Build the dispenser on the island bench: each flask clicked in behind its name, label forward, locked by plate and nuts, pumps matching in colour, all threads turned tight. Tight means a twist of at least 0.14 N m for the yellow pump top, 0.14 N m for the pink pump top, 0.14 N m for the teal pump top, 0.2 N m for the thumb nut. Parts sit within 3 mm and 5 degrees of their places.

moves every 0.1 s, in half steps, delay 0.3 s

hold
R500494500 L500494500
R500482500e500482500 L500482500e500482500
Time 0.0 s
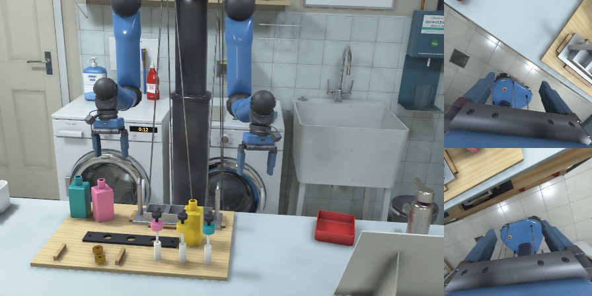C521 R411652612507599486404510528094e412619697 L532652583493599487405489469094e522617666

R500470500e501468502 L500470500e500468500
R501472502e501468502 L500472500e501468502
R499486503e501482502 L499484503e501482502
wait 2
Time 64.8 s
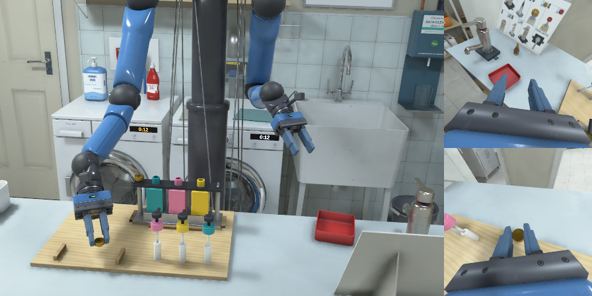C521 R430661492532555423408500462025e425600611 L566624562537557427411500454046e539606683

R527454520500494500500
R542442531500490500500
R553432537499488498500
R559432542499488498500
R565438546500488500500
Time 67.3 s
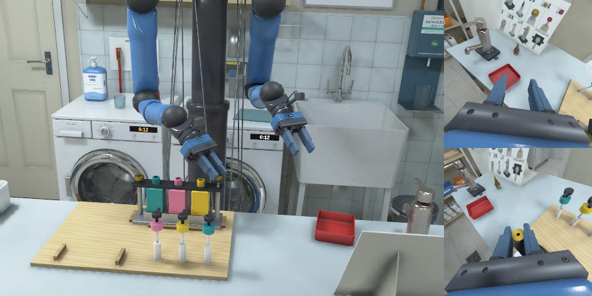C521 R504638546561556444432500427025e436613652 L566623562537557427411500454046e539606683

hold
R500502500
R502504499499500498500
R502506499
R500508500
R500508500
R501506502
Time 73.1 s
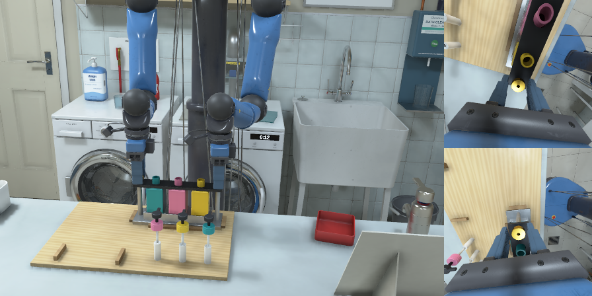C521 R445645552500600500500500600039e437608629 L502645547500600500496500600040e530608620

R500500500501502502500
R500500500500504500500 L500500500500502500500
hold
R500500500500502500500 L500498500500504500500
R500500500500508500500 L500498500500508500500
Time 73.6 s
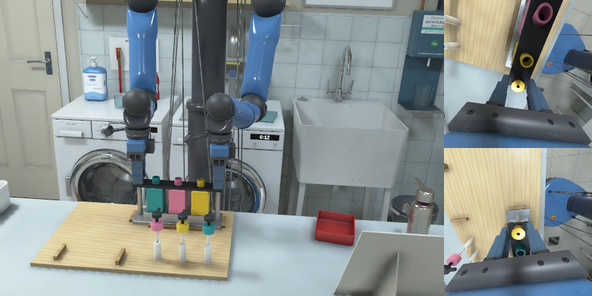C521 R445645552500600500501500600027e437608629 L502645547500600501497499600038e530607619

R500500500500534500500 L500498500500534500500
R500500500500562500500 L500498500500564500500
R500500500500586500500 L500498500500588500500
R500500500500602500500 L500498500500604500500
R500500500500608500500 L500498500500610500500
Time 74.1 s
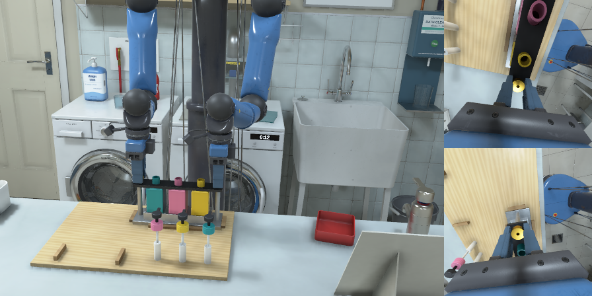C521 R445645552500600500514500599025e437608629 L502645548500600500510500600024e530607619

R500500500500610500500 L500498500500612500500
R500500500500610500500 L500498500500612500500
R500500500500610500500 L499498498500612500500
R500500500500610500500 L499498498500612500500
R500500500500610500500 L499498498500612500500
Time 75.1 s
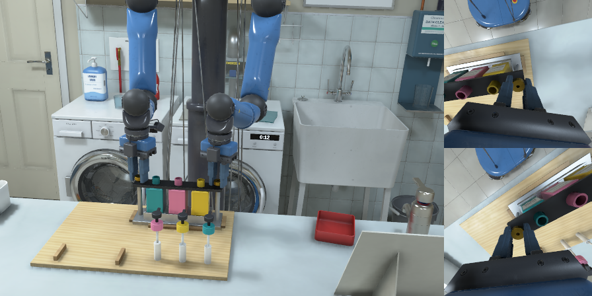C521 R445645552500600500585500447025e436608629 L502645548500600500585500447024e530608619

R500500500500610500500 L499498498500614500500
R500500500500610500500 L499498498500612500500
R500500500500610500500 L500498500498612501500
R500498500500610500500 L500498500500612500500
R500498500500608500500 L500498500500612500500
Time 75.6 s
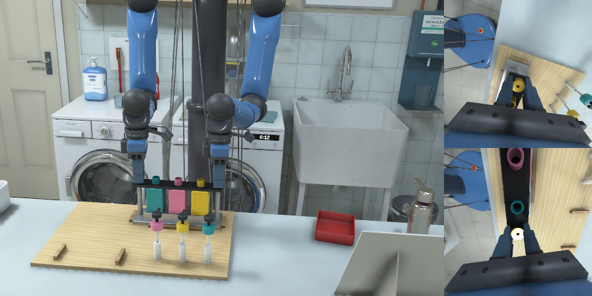C521 R445645552500600500497500400025e436608629 L502646548500600500495500400024e530608619

R500498500500598500500 L500498500500612500500
R500498500500582500500 L500498500500610500500
R500498500500548500500 L500498500500600500500
R499498498500516500500 L500498500500584500500
L500498500500548500500
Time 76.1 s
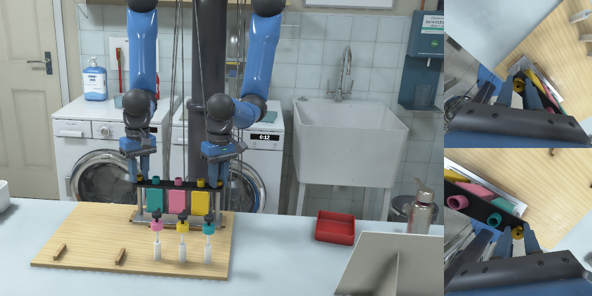C521 R445645552500600499414500449025e437608629 L502646548500600500410500457024e530608620

L500498500500516500500
hold
hold
hold
hold
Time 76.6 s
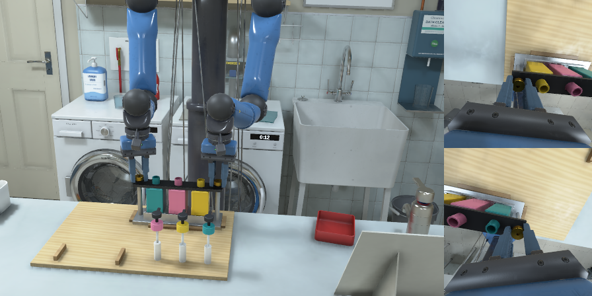C521 R445645552500600500405500469025e437608629 L502646548500600500401500516024e530608620

L500496500
hold
hold
R500500500500500500500
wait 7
R500500500500498500510 L499496498500500500511
L499496498500498500500
R499498498499498498500
R500498500499496498500 L500496500500496500500
hold
R500500500500492500500 L500498500500492500500
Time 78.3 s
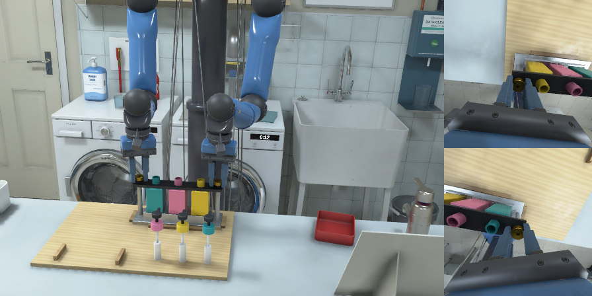C521 R445645552499600500405499468025e437608629 L502646548500600500401500515024e530608620

R500500500500468500500 L500500500500466500500
R500500500500440500500 L501500502500434500500
R501500502500416500500 L501500502500408500500
R501500502500400500500 L501500502500392500500
R500498500500394500500 L500500500500386500500
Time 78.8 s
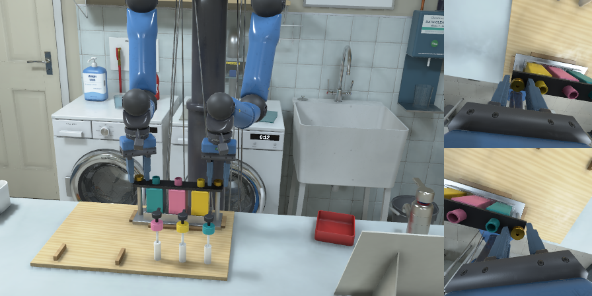C521 R444645552500600499410500457035e437608629 L502645547500600500400500502035e530607619

R500498500500394500500 L500500500500386500500
R500500500500394500500 L500500500500386500500
R500500500500392500500 L500500500500384500500
R500500500500392500500 L500498500500384500500
R500498500500394500500 L500498500500384500500
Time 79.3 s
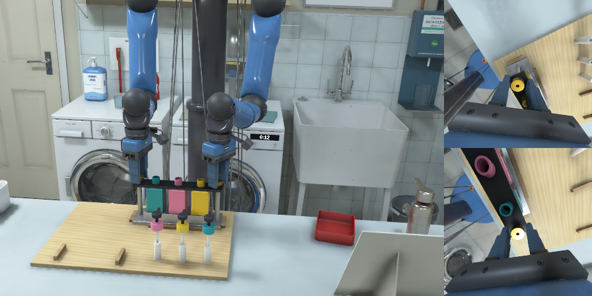C521 R445645552500600500490500401035e436608629 L502645547500600500453500412035e530608620

R500498500500394500500 L500500500500386500500
R500500500500392500500 L501500502500386500500
R501500502501392502500 L501498502500384500500
R501500502500394500500 L500498500500384500500
R500498500500394500500 L500500500500386500500
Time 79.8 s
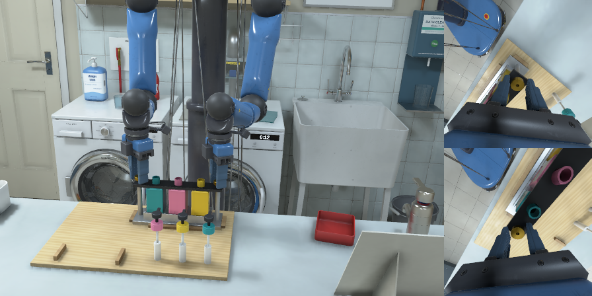C521 R445645552501600500573499432035e436608629 L502645547500600500548500412035e530607619

R500500500500394500500 L500500500500386500500
R500500500500394500500 L500500500500384500500
R500500500500392500500 L500500500498384501500
R500498500500392500500 L501500502498386501500
R501498502500394500500 L501498502500386500500
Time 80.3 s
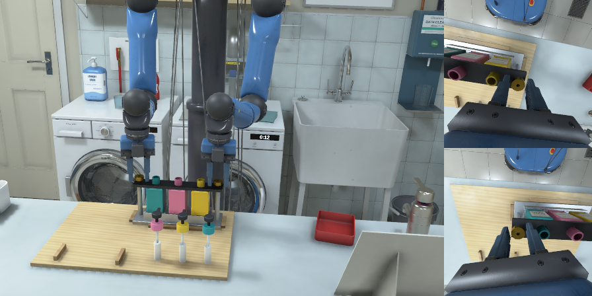C521 R445645552500600500593500536035e437608628 L502645547501600500599499514035e530607619

R501498502500394500500 L500498500500384500500
R500500500500394500500 L500500500500384500500
R500500500500394500500 L498500501500386500500
R500500500500394500500 L498498501500388500500
R500500500500404500500 L500498500500396500500
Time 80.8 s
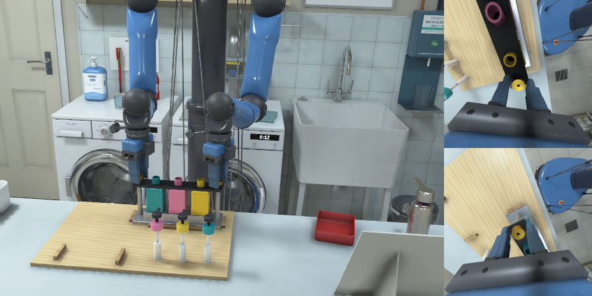C521 R445645552500600500528500596035e437608628 L502645547501600500542500591035e530607619

R500500500500420500500 L501500502498414501500
R500498500500454500500 L501500502498450501500
R501498502500484500500 L500500500500482500500
hold
hold
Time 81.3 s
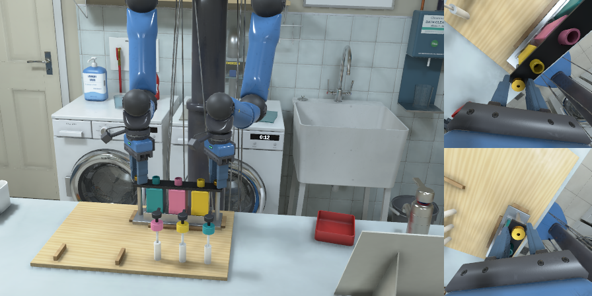C521 R445645552500600500437499578035e437608628 L502645548500600500444500583035e530608620

R498500501499502498465 L500500500500502500465
R498500501497504499500 L501500502500504500500
hold
R500500500500502500500 L501500502500502500500
L500500500498504501500
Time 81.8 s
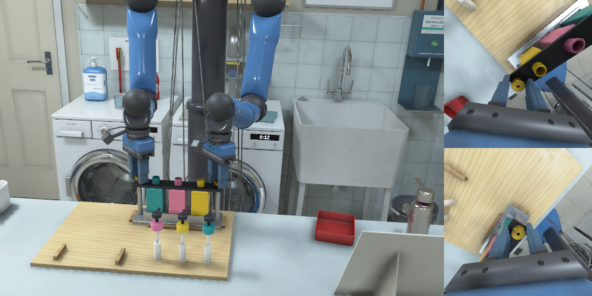C521 R444645552500600500435500576034e436608629 L502645547500600500441500581035e530607619

R500500500500508500500 L500500500500508500500
R500500500500534500500 L500500500500532500500
R500500500500562500500 L500500500500560500500
R500500500500584500500 L500500500500584500500
R500500500500598500500 L500500500500600500500
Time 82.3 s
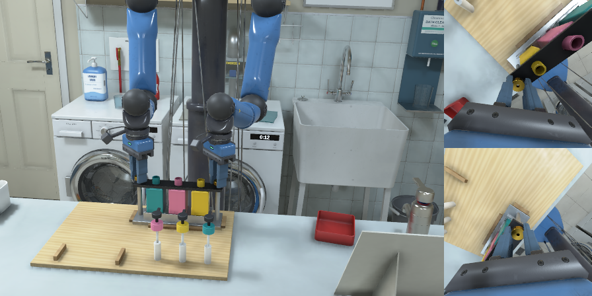C521 R444645552500600499441501581024e436608629 L502645547500600500447500585024e530608619

R500500500500606500500 L500500500500606500500
R500500500500608500500 L500500500500606500500
R500500500500606500500 L500498500500606500500
R500500500500606500500 L500498500500608500500
R500500500500608500500 L500498500500608500500
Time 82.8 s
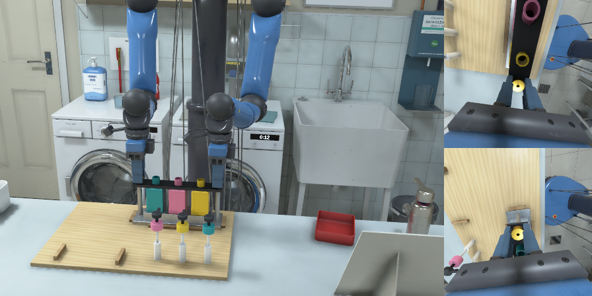C521 R444645552500600500514500599024e437608629 L502645548500600500521500598024e530608619

R499498498500608500500 L500498500500606500500
R499498498500608500500 L500498500500606500500
R499498498500608500500 L500498500500606500500
R499498498500606500500 L500498500500606500500
R499498498500606500500 L500498500500608500500
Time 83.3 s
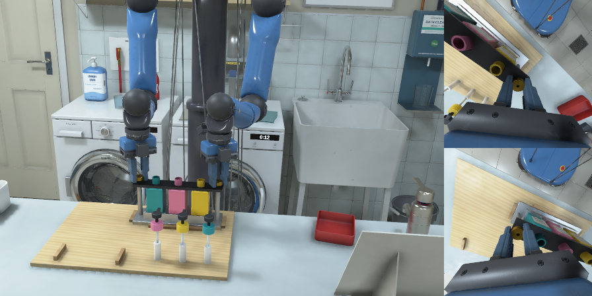C521 R445645552500600500592500540024e437608629 L502645548500600500594500533024e530608620

R499498498500608500500 L500498500500608500500
R499498498500608500500 L500498500500606500500
R497498499500608500500 L500498500500606500500
R497498499500606500500 L500498500500608500500
R497498499500606500500 L500498500500608500500
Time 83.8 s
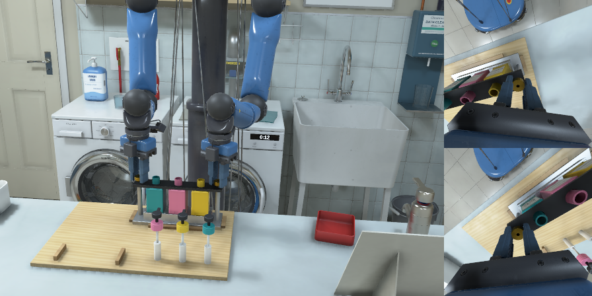C521 R445645552500600501576500434024e437608629 L502645548500600500571500429024e530608620

R497498499500608500500 L500498500500606500500
R497498499500608500500 L500498500500606500500
R497498499500608500500 L500498500500606500500
R498498501500608500500 L500498500500608500500
R498498501500606500500 L500498500500608500500
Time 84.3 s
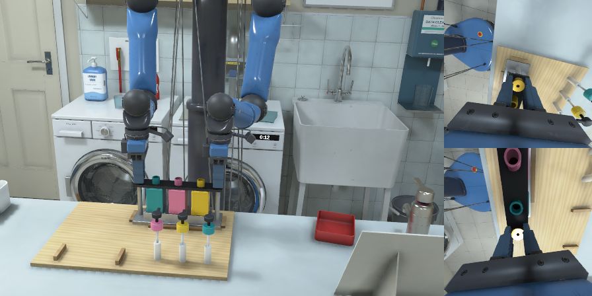C521 R445646552500600500484501401024e437608629 L502645547500600500477500403024e530608620

R498498501500596500500 L500498500500606500500
R498498501500580500500 L500498500500604500500
R498498501500546500500 L500498500498596501500
R498498501500516500500 L500498500498580501500
L500498500500548500500
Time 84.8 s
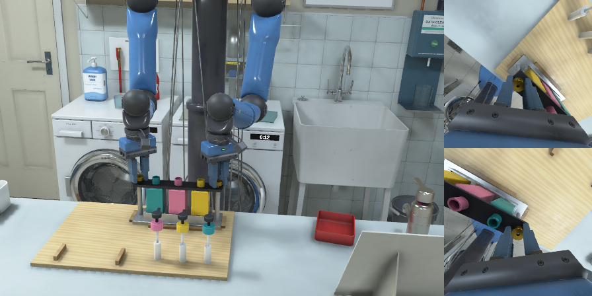C521 R445646552501600500410501457024e436608629 L502645547500600500405500468024e530608619

hold
hold
hold
R498498501500498500511 L500498500500498500511
hold
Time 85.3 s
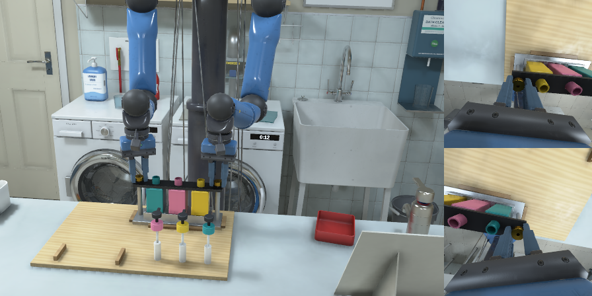C521 R445646552501600500405501470024e436608629 L502645547500600500401500516024e530608620

R498498501500496500500 L500498500500498500500
L500498500500496500500
R498498501500496500500
R501500502500490500500 L499500503500492500500
R501500502500464500500 L501500502500466500500
R500500500500434500500 L500500500500434500500
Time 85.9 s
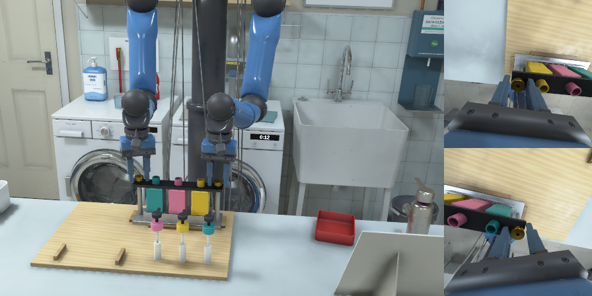C521 R444645552501600500405501468035e436608629 L502645547500600500401500514035e530607619

R500498500500408500500 L500500500500408500500
R500498500500394500500 L500498500500392500500
R500500500500388500500 L500498500500386500500
R501500502500384500500 L500500500500386500500
R501498502500384500500 L500500500500386500500
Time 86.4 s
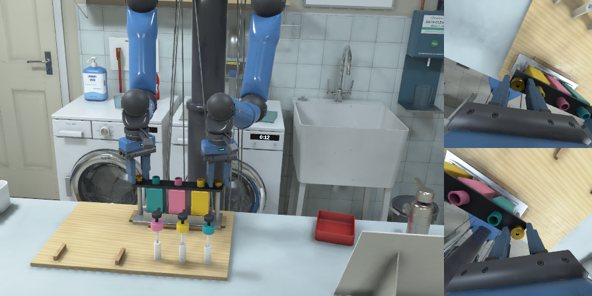C521 R444645552501600500430501429035e436608629 L502645547500600500405500469035e530608619

R500498500500384500500 L501500502500384500500
R500500500500384500500 L501498502500384500500
R500500500500386500500 L500498500500386500500
R500500500500386500500 L500500500500386500500
R500500500500384500500 L500500500500384500500
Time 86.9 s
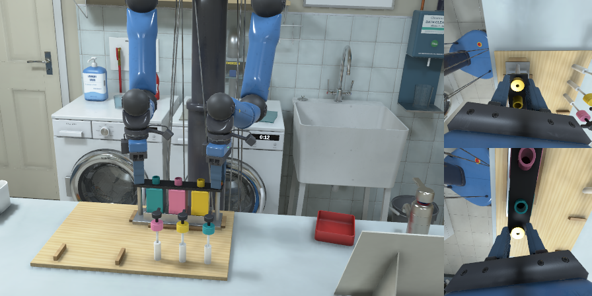C521 R444645552500600500541500409035e437608628 L502645547500600500495500400035e530608620

R501500502500384500500 L500500500500384500500
R501498502500386500500 L500498500500384500500
R500498500500386500500 L500498500500386500500
R500500500500384500500 L500500500500386500500
R500500500500384500500 L501500502500384500500
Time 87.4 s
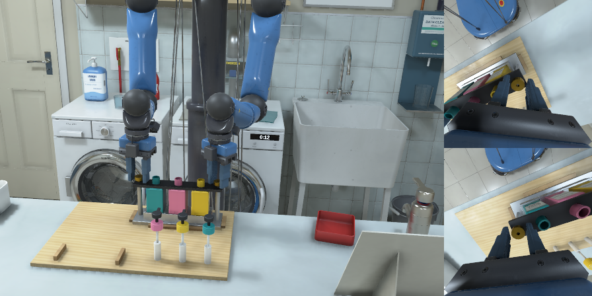C521 R444645552500600500600500495035e437608629 L502645547500600500587500450035e530607619

R500500500500386500500 L501500502500384500500
R500500500500386500500 L500500500500386500500
R500500500500384500500 L500500500498386501500
R500498500500384500500 L500498500498384501500
R500498500500386500500 L501498502501384502500
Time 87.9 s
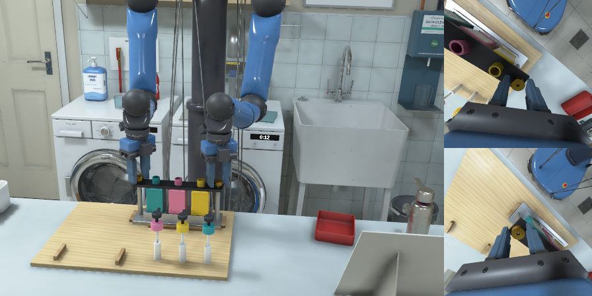C521 R444645552500600500559500581035e437608629 L502645547501600500589499545035e530607619

R500500500500386500500 L500498500501386502500
R500500500500388500500 L498500501500388500500
R500498500500398500500 L498500501500396500500
R501498502500414500500 L500500500500414500500
R501500502500448500500 L500500500500450500500
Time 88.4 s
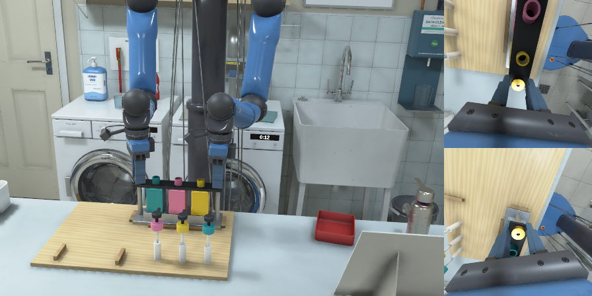C521 R444645552500600500455500589035e437608629 L503645547500600500500500600035e530607619

hold
L500498500500498500500
hold
R500500500500500500465 L500500500500500500465
hold
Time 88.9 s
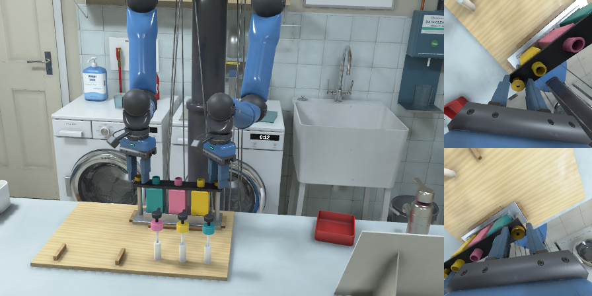C521 R445645552500600500411500545035e437608629 L502645547500600500442500581035e530607619

R500498500498502501500 L501500502499502498500
R500498500498504501500 L501500502499504498500
L501500502500504500500
R500500500500502500500
R500500500500508500500 L500500500500508500500
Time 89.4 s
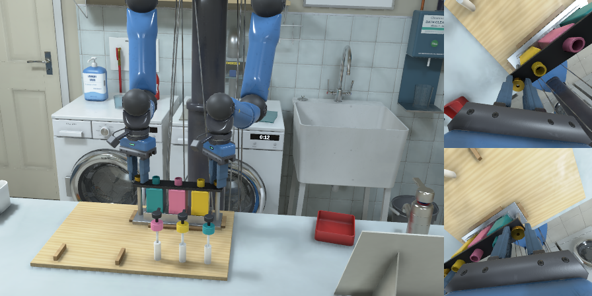C521 R445645552500600499412500547024e437608629 L502645547500600500443500582024e530607619

R500500500500536500500 L500500500500536500500
R500500500500566500500 L500500500500566500500
R500500500500592500500 L502500499500590500500
R500500500500608500500 L502500499500606500500
R500500500500614500500 L502500499500614500500
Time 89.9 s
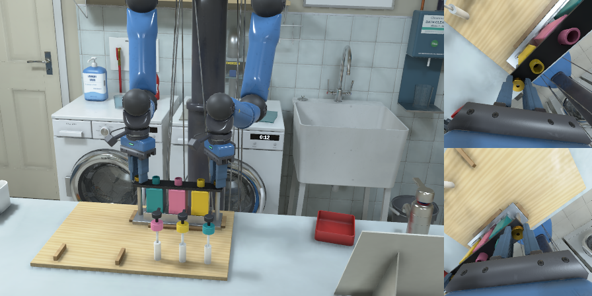C521 R444645552500600500422500563024e437608629 L502645547500600500460500592024e530607619

R500500500500614500500 L502500499500616500500
R500500500500614500500 L502500499500616500500
R500500500500616500500 L502500499500614500500
R500500500500616500500 L502498499500614500500
R500500500500616500500 L502498499500616500500
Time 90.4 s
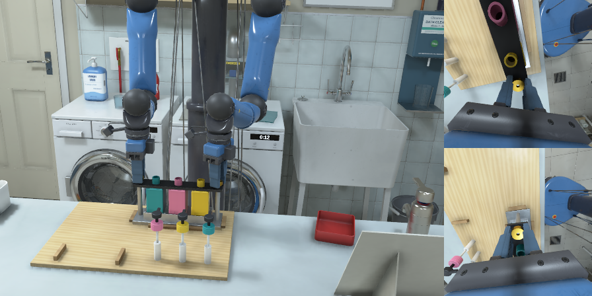C521 R444645552500600500525500597024e437608629 L502645548500600500567500575024e530608619

R500498500500616500500 L499498498500616500500
R499498498500616500500 L499498498500614500500
R499498498500614500500 L499498498500614500500
R499498498500614500500 L499498498500616500500
R499498498500616500500 L499498498500616500500
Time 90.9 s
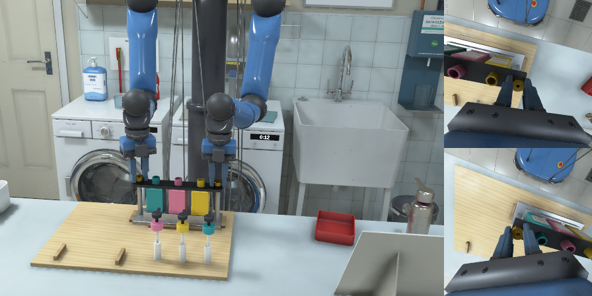C521 R445645552500600501595500532024e437608629 L502645548500600500599500486024e530608620

R499498498500616500500 L499498498500614500500
R499498498500616500500 L500498500500616500500
R499498498500614500500 L500498500500616500500
R497498499500614500500 L500498500500614500500
R497498499500616500500 L498498501500614500500
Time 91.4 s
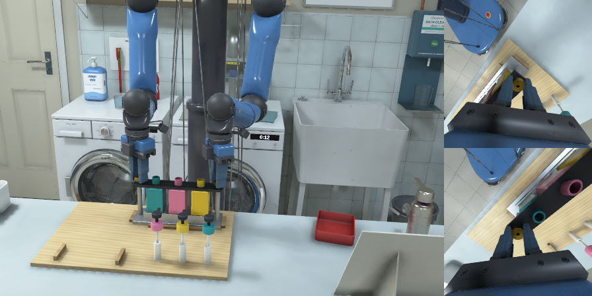C521 R445645552500600500563500423024e436608629 L503645548500600500522500402024e530608620

R497498499500616500500 L498498501500616500500
R498498501500616500500 L498498501500616500500
R498498501500616500500 L498498501500616500500
R498498501500614500500 L500498500500614500500
R498498501500602500500 L500498500500602500500
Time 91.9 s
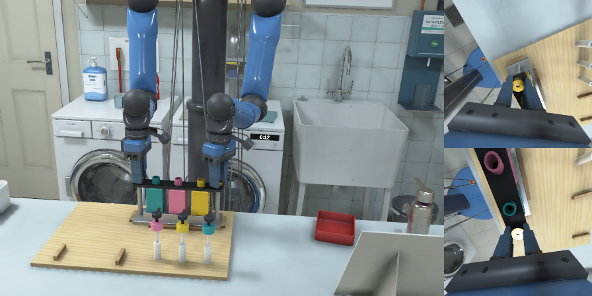C521 R445646552501600500460500408024e436608629 L503645547500600500423500436024e530608620

R498498501500586500500 L501498502500584500500
R498498501500552500500 L501498502500550500500
L501498502500518500500
hold
hold
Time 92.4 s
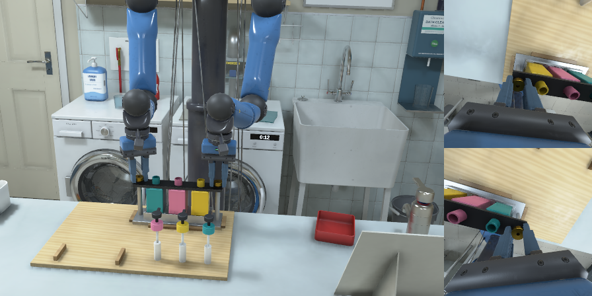C521 R445646552500600499405500468024e436608629 L502645547500600500401500514024e530608620

R498498501500498500511 L501498502500498500511
hold
R498498501500496500500 L501498502500496500500
hold
R501498502500496500500 L501498502500498500500
R501500502500492500500 L500500500500492500500
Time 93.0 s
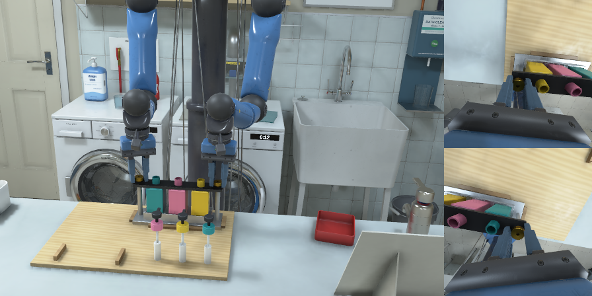C521 R444645552500600499405500469034e436608629 L502645547500600500401500515025e530608619

R500500500502464499500 L500500500500464500500
R500500500502434499500 L500500500500434500500
R500500500500408500500 L500500500500408500500
R501500502500392500500 L498498501500392500500
R501498502500386500500 L498498501500386500500
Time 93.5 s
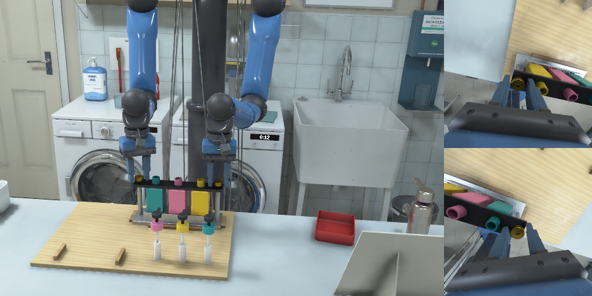C521 R444645552501600500417501444035e436608629 L503645547500600500401500487035e530608620

R500498500500386500500 L500498500500386500500
R500500500500384500500 L501500502500386500500
R500500500500384500500 L500500500500384500500
R501500502500386500500 L500500500500384500500
R501498502500386500500 L500500500500384500500
